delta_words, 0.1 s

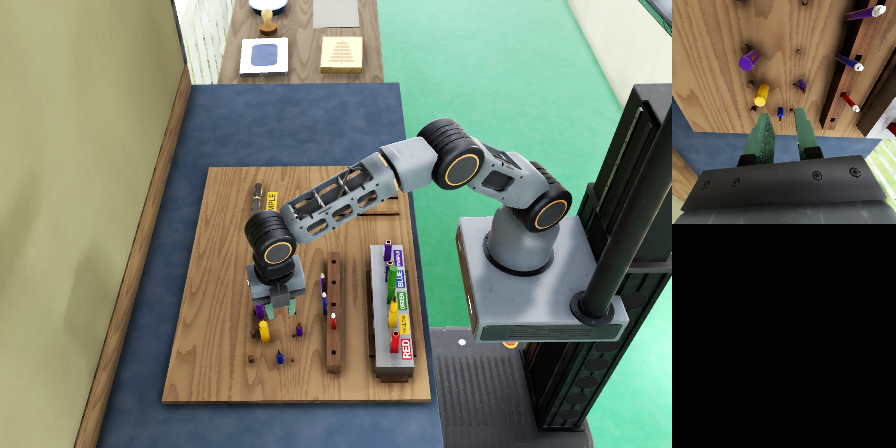R -116 963 693, 0 100 0, 97 0 24, 27. Base. Camera 1088, -1 73 68, 100 1 0

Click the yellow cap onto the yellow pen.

R left 31 down 25 near 1 ccw 6 B500500500
